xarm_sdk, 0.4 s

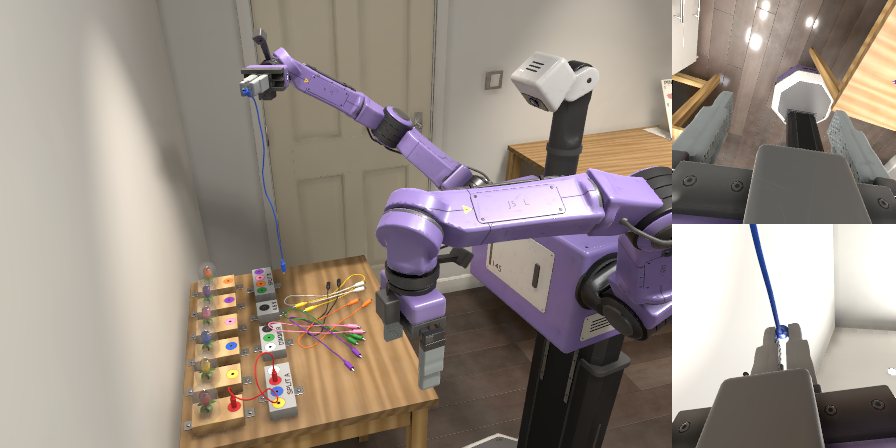R 597 -326 653, 57 82 0, -82 57 0, 10. L 531 249 382, 0 0 -100, 0 -100 0, 94. Base. Camera 798 718 882, -30 -83 -47, -93 36 -6
right.set_servo_cartesian([597.3, -325.8, 653.3, -126.5, 89.9, -71.3])
right.set_gripper_position(92)
left.set_servo_cartesian([530.9, 248.9, 381.5, 180.0, -0.1, -0.1])
left.set_gripper_position(850)
base.move(0.0, 0.0, 0.0)

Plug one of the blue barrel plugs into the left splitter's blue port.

right.set_servo_cartesian([597.2, -325.6, 653.2, -136.4, 90.0, -81.2])
right.set_gripper_position(2)
left.set_servo_cartesian([530.8, 249.0, 381.6, 180.0, -0.1, -0.1])
